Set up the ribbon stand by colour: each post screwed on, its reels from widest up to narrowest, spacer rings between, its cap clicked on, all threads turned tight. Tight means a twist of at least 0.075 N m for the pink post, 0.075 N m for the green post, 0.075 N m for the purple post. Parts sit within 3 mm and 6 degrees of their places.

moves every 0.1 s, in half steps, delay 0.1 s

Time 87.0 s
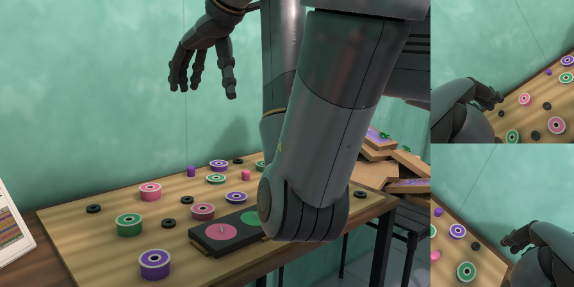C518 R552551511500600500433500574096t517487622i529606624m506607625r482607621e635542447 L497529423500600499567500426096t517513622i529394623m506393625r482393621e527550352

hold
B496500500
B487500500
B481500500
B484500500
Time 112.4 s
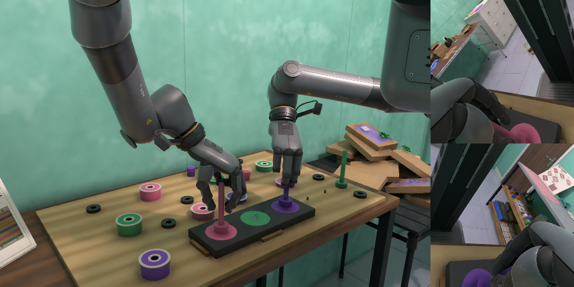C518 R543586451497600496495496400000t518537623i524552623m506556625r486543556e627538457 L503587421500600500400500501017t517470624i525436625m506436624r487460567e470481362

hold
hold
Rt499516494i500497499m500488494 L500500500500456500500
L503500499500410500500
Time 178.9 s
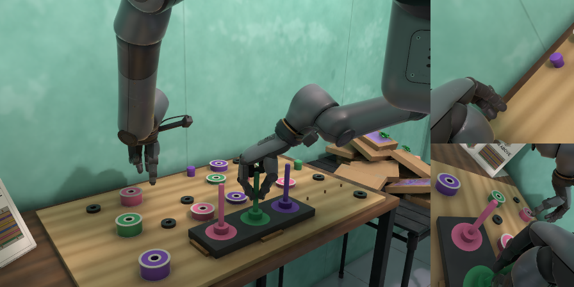C518 R523588437501600500405500531000t517538623i524556624m506553624r487542556e632535459 L457592472500600500543500410066t517495624i527412625m506412625r487460566e482484386

R493498505502618501500
R493498505502618501500e417548396
R493498505500618500500e406530402
R494498506500616500500t503526488i499488495m500490494r500501500e403514405
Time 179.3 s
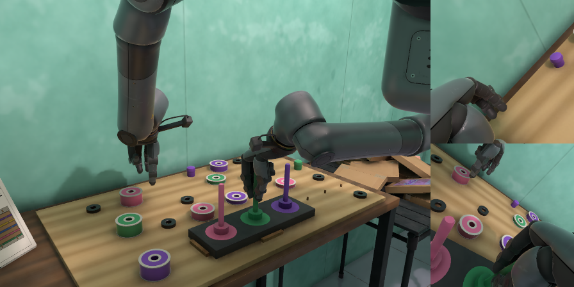C518 R523588437500600500464500593000t517537623i524555624m506552624r487542556e619550437 L457591472500600500543500410066t517495624i527412625m506412625r487460566e482484386

R494498506500586500500t501512496i500495498m500495498e426502432
R495498504501542498500t500499500i500501500m500501500r500499500
Ri500501500r500499500
R495498504500502500500t500499500i500502500m500502500
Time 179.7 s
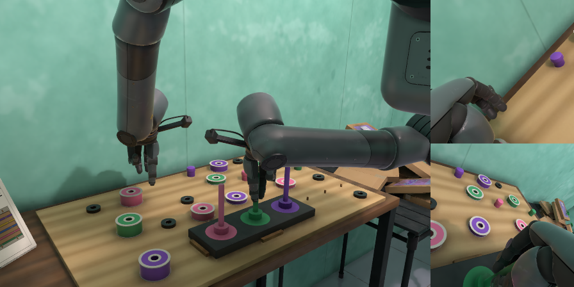C518 R522588437501600500524500597001t517536623i524556624m506553624r486543556e605551422 L457592472500600500543500410066t517495624i527412625m506412625r487460566e482484386

Rt501499500i500502500m500502500
Rt501498499i500504500m500504500
Rt501497500i500505501m500509500r500499504
Rt500496500m500510500r500499505
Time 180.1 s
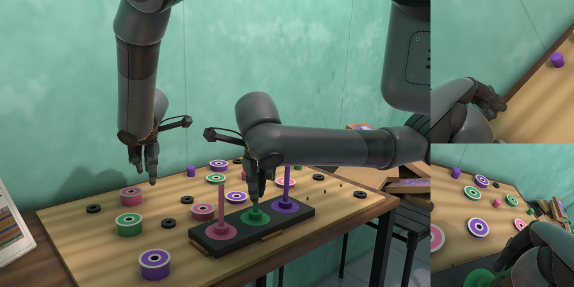C518 R522587438500600500526500597008t517532623i525558624m506556624r487542556e604551422 L457592472500600500543500410066t517495624i527412625m506412625r487460566e482484386

R501500498498498499500t500498500m500507500r500499505
R501500498500464500500i500502500m500501500r500499506
R500500500500418500500r500500505
R503500499500390500500r500500504e587486594
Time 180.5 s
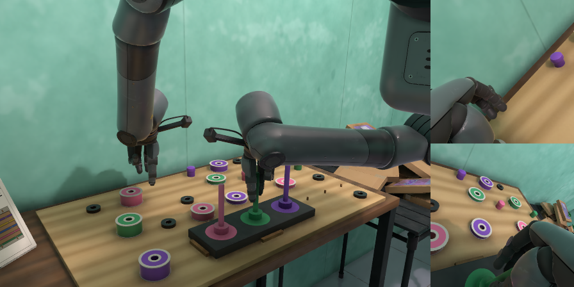C518 R521587437500600500515500599017t517530623i525563625m506565624r487540563e606551425 L456592472500600500543500410066t517495624i527412625m506412625r487460566e482484386

R505500499500382500500
R505500499500382500500e584454606
R504500498498382499500
R502500497498380499500
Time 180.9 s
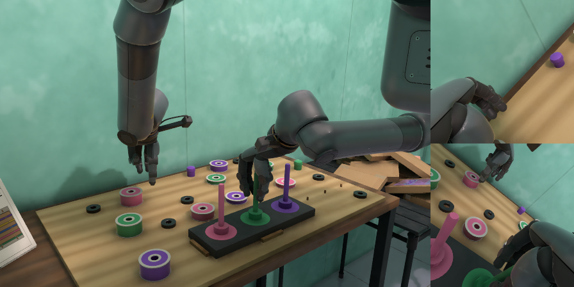C518 R522588437500600501435500576017t517530623i525564625m506564624r487540566e624546446 L457592472500600500543500410066t517495624i527412625m506412625r487460566e482484386

R501498498500380500500e531408603
R503498499500386500500
R503498502498394499500
R502498501496402500500
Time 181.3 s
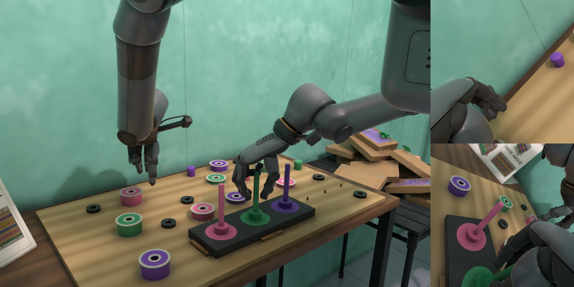C518 R523588437501600502400501498017t517530623i525564625m506564624r487540566e631527467 L457592472500600500543500410066t517495624i527412625m506412625r487460566e482483386

R501498503496412500500
R500498504498420499500
R500498504501424498500t500503500i500496500m500497500
R499498502499424497500m500496500
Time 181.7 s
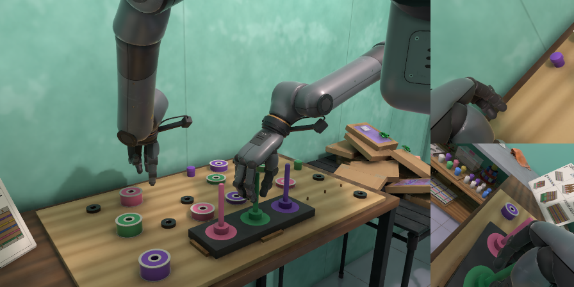C518 R524588437500600501423500436017t517530623i525564625m506564624r487540566e619505481 L457592472500600500543500410066t517495624i527412625m506412625r487460566e482484386

R500498500498422499500i500495500
R498496499498414499500t500503500i500495500m500496500
R498498499499400497500i500495500m500496501
R498498499499406497500t500503501i500500499m500501501
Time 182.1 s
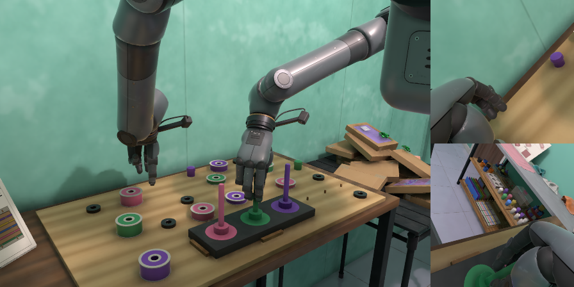C518 R524588438499600501473501404010t517533623i525559625m506560624r487540566e605501480 L457592472500600500543500410066t517495624i527412625m506412625r487460566e482483386

R498498499498446499500t500503501i500501500m500502500
R500498500498484499500t500504501
Rt500503499i500498500m500496499
Rt501511495i499493497m500492497r500500498
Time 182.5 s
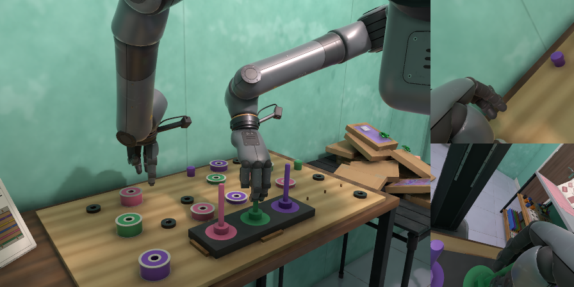C518 R523588438499600500516500401007t517536624i525559625m506560625r487540566e595503476 L456592472500600500543500410066t517495624i527412625m506412625r487460566e482484386

Rt501514494i499492497m500491497r500500497
R498500499501502498500t502516494i499493498m500492497
R500498500500540500500t502519492i499493497m500491495r500500497
R501498498502586501500t502520492i499492497m500490496r500500497e572488528
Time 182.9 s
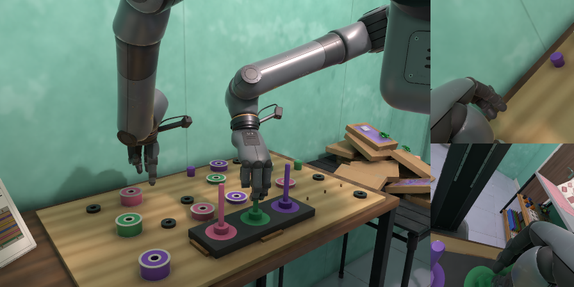C518 R524588438500600500516500401002t517538623i524556624m506557624r487540564e595503476 L456592472500600500543500410066t517495624i527412625m506412625r487460566e482484386

R501498498502598501500t503523490i499490496m500489495
R500498500499586502500t503525489i499489496m500488494r500500497e558478520
R498500499499580502500t504527486i499487494m500486492
R497500498500576500500t504527487r500501497
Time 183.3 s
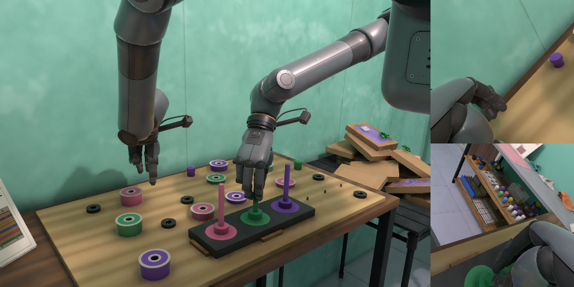C518 R524588438500600501453501412001t517539623i524556624m506557624r487540561e609500481 L457592472500600500543500410066t517495624i527412625m506412625r487460566e482484386

R497498498499572502500e557536494
R497498498499570502500t503527487i499488495r500501498
R494498499500578500500
R494498499500590500500
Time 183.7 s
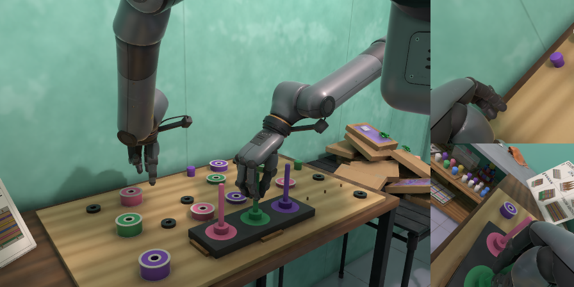C518 R524588437500600500414500449000t517539623i524555623m506556624r487541558e621506480 L457592472500600500543500410066t517495624i527412625m506412625r487460566e482484386

R493498500501602503500r500501499
R492498502502612501500
R491498504500616500500
R492498507500618500500e461586404
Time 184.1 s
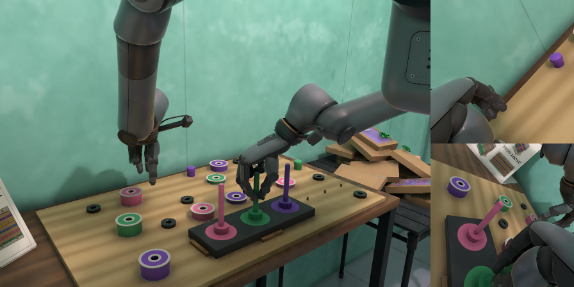C518 R524588436501600500402501521000t517538623i524555623m506556624r486542556e631530464 L457591472500600500543500410066t517495624i527412625m506412625r487460566e482484386

R492498507502620501500e439572405
R493498508502620501500e423560400
R493498508500618500500e414544397
R493498508500618500500e409526397
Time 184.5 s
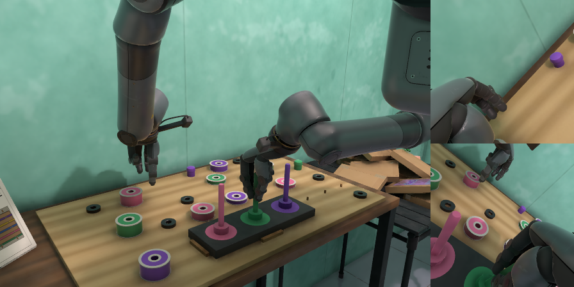C518 R522588436500600500454500589000t517538623i524553623m506556624r486542556e620547443 L457592472500600500543500410066t517495624i527412625m506412625r487460566e482484386

R496498507501604498500t503520492i500494497m500491495e417512411
R497498505499562497500t501505499i500499500m500498499e449502445
R498498503499524497500t501500500i500501500m500501500
R500498504500506500500t502499500i500502500m500501500
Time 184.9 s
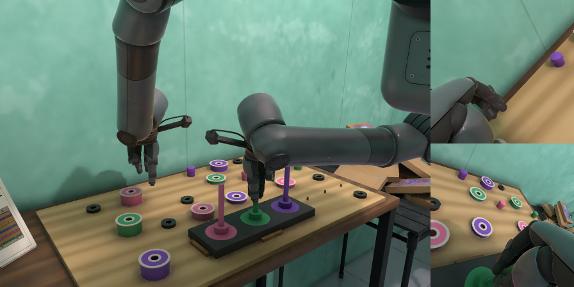C518 R522588437500600500522500597001t515537623i524553623m506557624r486542556e605551425 L456592472500600500543500410066t517495624i527412625m506412625r487460566e482484386

Rt502499499i500503500m500502499
Rt501499499i500504500
R501502498499500497500t501497499i501506501m500505500r500499502
Rt501497500i501506501m500504501r500499505
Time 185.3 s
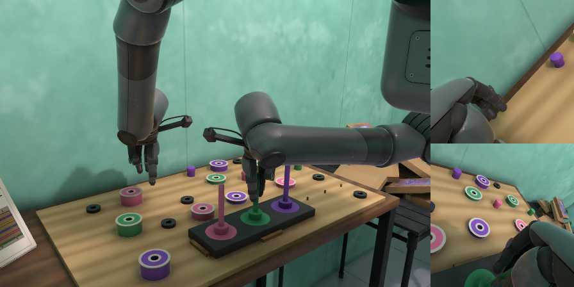C518 R522588438500600500525500597008t516533623i524556623m506559623r486542556e604550425 L457592472500600500543500410066t517495624i527412625m506412625r487460566e482484386

R500500500500486500500i500505501r500500506
R500500500500440500500i500503501m500502501r500499506
R503500499500400500500r500499505
R504498498500386500500i500501500r500499504e587478601
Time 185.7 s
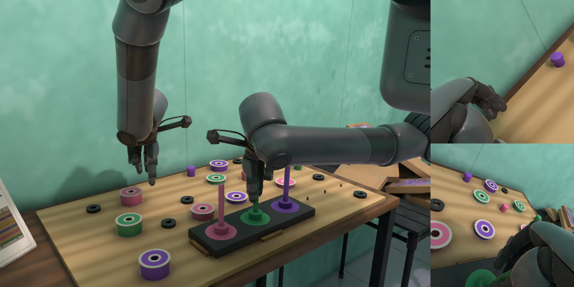C518 R521588438500600500506500600016t517530623i525562624m506563624r487542562e608550429 L456592472500600500543500410066t517495624i527412625m506412625r487460566e482484386

R504498498500382500500
R504500498498380499500e578442605
R504500498498380499500
R504500498500382500500e543412601
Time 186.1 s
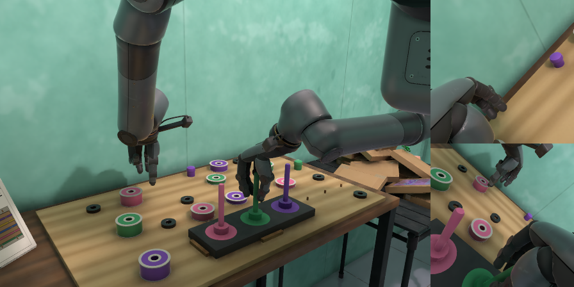C518 R522588437501600501427500568017t517530623i525563624m506564625r487541566e625543451 L457592472500600500543500410066t517495624i527412625m506412625r487460566e482483386

R503498499500384500500
R503498502498388499500
R502498501498396499500
R502498501497410501500
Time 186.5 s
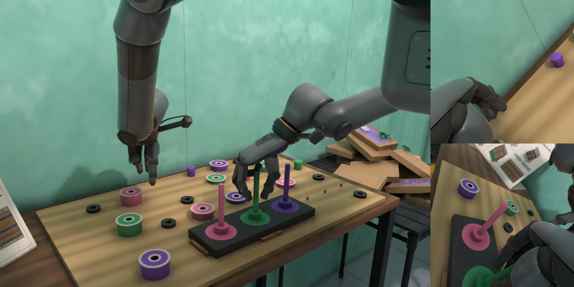C518 R523588437501600502401501488017t517530623i525563624m506564625r487541566e629522471 L457592472500600500543500410066t517495624i527412625m506412625r487460566e482484386

R501498503497422501500
R500498504498430499500
R500498504499430497500t500504500i500496500m500495500
R501498503499428497500e443478499
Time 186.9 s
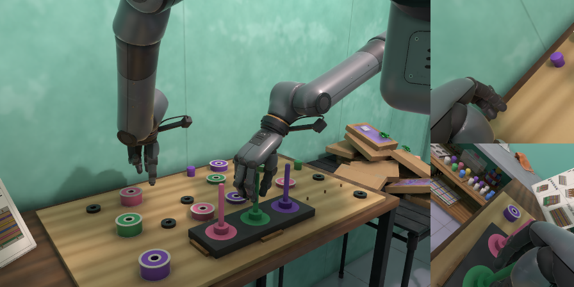C518 R524588438499600501426500433017t517530623i525563624m506564625r487541566e616500482 L457592472500600500543500410066t517495624i527412625m506412625r487460566e482483386

R500498500498426499500m500495500e461526487
R501498498498418499500t500503500i500501500m500495500
R500498500499402497500t500503500m500495500
R500498500499406497500t500503500m500500499
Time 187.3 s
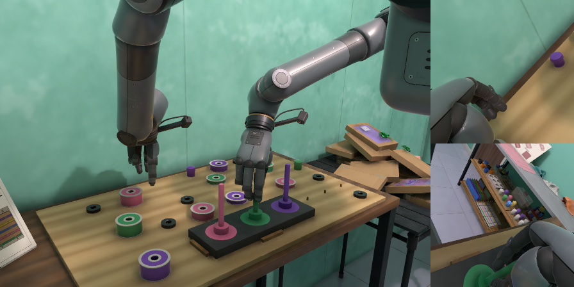C518 R524588438499600501473500404009t517534623i525560624m506558625r487541566e605501480 L457592472500600500543500410066t517495624i527412625m506412625r487460566e482484386

R501500498499448497500t500503500m500500499
R503498499500484500500t500503500
R504498500t500502500i500499500m500498500
Rt501510496i500495498m500494497r500500498
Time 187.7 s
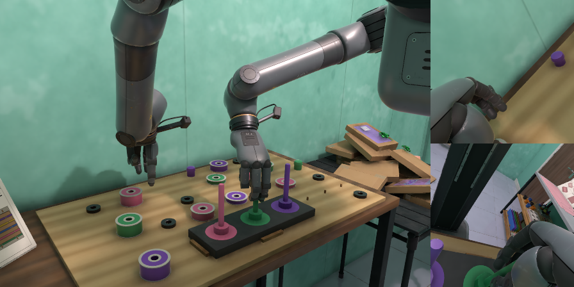C518 R523588438500600500517500401007t517536624i525562625m506557624r487541566e595503476 L456592472500600500543500410066t517495624i527412625m506412625r487460566e482484386

R501500498501520498500t502517493i499491497m500490495r500500497
R501502498501564498500t503523489i499489496m500487493e551490520
R502500497500596500500t503524489i499490497m500486493r500500497
R502498497501596503500t503526487i499489496m500486493r500500497
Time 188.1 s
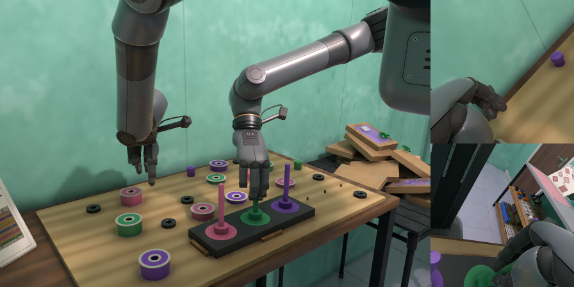C518 R523588438500600501496501400001t517539622i525558623m506555624r487541564e600503478 L456592472500600500543500410066t517495624i527412625m506412625r487460566e482483386

R501498498501584503500m500487493
R499500497499578502500t503526488i499487495m500486493r500500497
R498498496499574502500
R498498496499570502500
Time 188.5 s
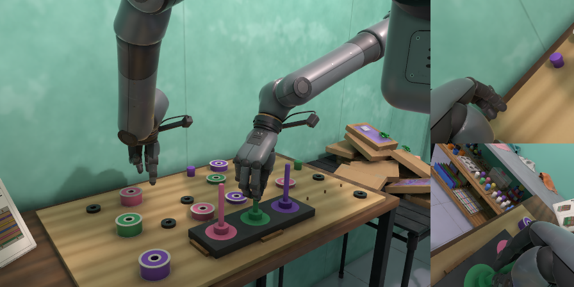C518 R524588438500600501435501424000t517540622i524558623m506554624r487541560e613500482 L457592472500600500543500410066t517495624i527412625m506412625r487460566e482484386

R496498495499572502500t503527487r500501498
R495498497499584502500
R494498499501596503500
R494498499502606501500i499489495r500501499
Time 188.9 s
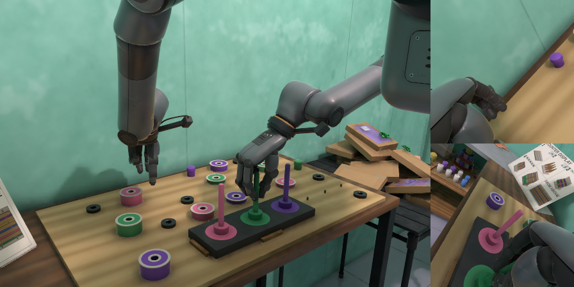C518 R524588437501600500404501471000t517539622i524557623m506554624r487541558e627515476 L457592472500600500543500410066t517495624i527412625m506412625r487460566e482484386

R491498499502614501500e502606409
R489498503501618503500e473594406
R491498504501618503500e450582402
R490498506500618500500e432570398
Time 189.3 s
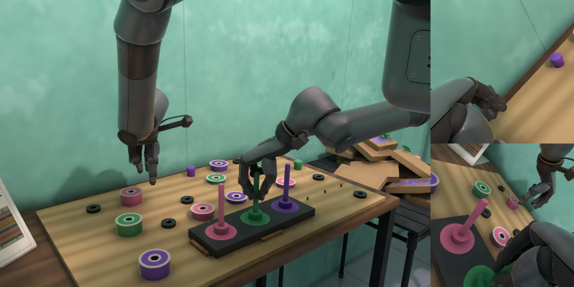C518 R523588436501600500414500551000t517539623i524556623m506553624r486542557e629538457 L457591472500600500543500410066t517495624i527412625m506412625r487460566e482484386

R490498506500618500500e417552396
R492498507500618500500e409536397
R491500508500616500500t503526488i499491496m500490494e407518400
R493498508501586498500t501512496i500496499m500495498
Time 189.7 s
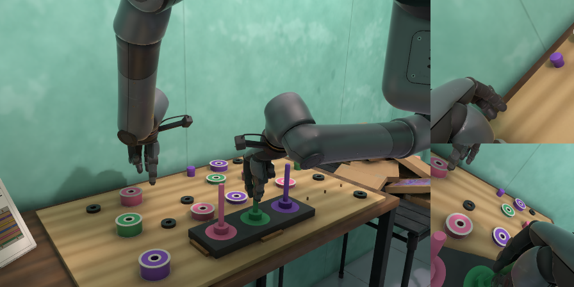C518 R523588436500600499485501599000t517538623i524556623m506553624r486542557e613550434 L457591472500600500543500410066t517495624i527412625m506412625r487460566e482483386

R494498506503542499500t500499500i500501500m500501500
Ri500501500
R494500506499502502500t500499500i500502500m500502500
R495500504t500500499i500503500m500502500
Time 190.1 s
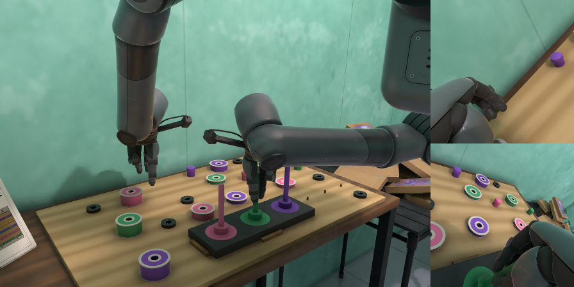C518 R522588437501600500525499597004t517535623i524557623m506554624r486542557e604551425 L457592472500600500543500410066t517495624i527412625m506412625r487460566e482484386

Rt501499499i500504500m500504500
Rt501497500i500505501m500508500r500499504
R498502499499498497500t501496500m500509500r500499505
R501500498501464498500i500501501m500506500r500499505
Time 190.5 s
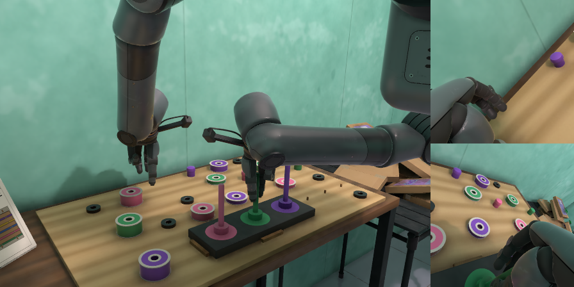C518 R521588438500600500526500597011t517533623i525561623m506559624r487542558e604550425 L456592472500600500543500410066t517495624i527412625m506412625r487460566e482484386

R503498499500416500500t500499501i500500501m500502501r500499505
R504500500500390500500m500499500r500499505e586484596
R505500499500382500500m500499500
R504500498498382499500m500499500e581450607
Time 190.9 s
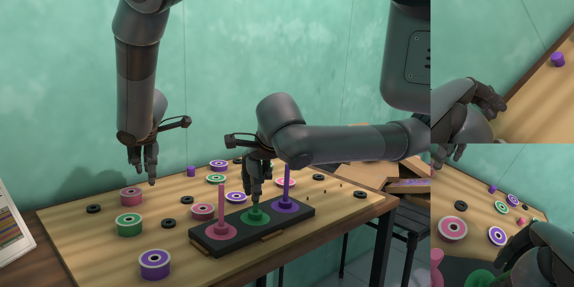C518 R522588437500600501474499597017t517530624i525563625m506564625r487540565e615549437 L456592472500600500543500410066t517495624i527412625m506412625r487460566e482484386

R502500497498382499500
R503498499500380500500i500501500
R503498499500382500500e531406599
R504498500498386499500
